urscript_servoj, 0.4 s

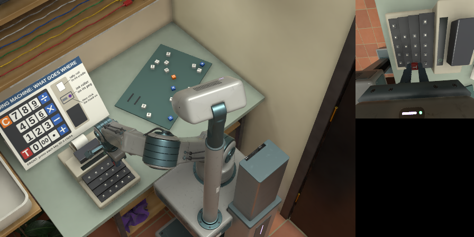R joints -104 39 -72 128 50 51 89, 323 275 115, 0 0 -100, 100 1 0, 17. Torso joints 541. Base. Camera -530 623 1674, 45 -35 -82, -65 -76 -3
servoj([-1.8162, 0.6853, -1.2636, 2.2273, 0.8763, 0.8957, 1.5477])
rq_move(216)
set_torso([0.541])
set_base([0.000, 0.000, 0.0000])

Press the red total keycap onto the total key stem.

servoj([-1.9410, 0.7921, -1.1889, 2.0859, 0.9433, 0.9565, 1.7774])
rq_move(236)
set_base([0.000, 0.000, -0.0004])
